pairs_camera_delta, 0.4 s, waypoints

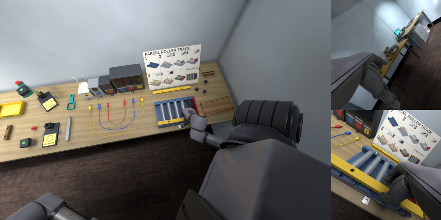R 126 59 873, -9 44 89, -19 -89 42, 18, tips 15 27 124, 22 60 125, 5 60 125, -12 43 56, -28 40 50. L -487 558 451, 4 75 66, 36 -62 69, 96, tips 15 12 123, 26 -105 124, 5 -106 125, -16 -106 122, -40 -102 103. Base. Head -60 68. Camera 924, 0 -38 -93

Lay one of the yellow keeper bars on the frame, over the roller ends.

R: position x=+0 y=+3 z=+9 rotation rx=+0.0 ry=-0.3 rz=+0.1 grip=-15 thumb thumb_x=+5 thumb_y=+35 thumb_z=-15 index index_x=-1 index_y=-18 index_z=-7 middle middle_x=+0 middle_y=-16 middle_z=-8 ring ring_x=+0 ring_y=+0 ring_z=+0 little little_x=+0 little_y=-1 little_z=+1 | L: position x=+0 y=+0 z=+0 thumb thumb_x=+0 thumb_y=+0 thumb_z=+0 | base forward=+0 left=+0 turn_left=+0.0
